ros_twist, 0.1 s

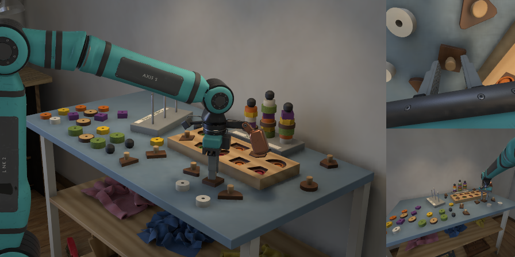R 622 -50 854, -1 0 -100, 50 87 0, 36. Camera 119 -1398 1512, 29 89 -34, 95 -31 1

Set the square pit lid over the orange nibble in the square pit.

twist: {linear: {x: -0.002, y: 0.001, z: -0.005}, angular: {x: 0.00, y: 0.00, z: 0.00}}
gripper: {position: 0.036}
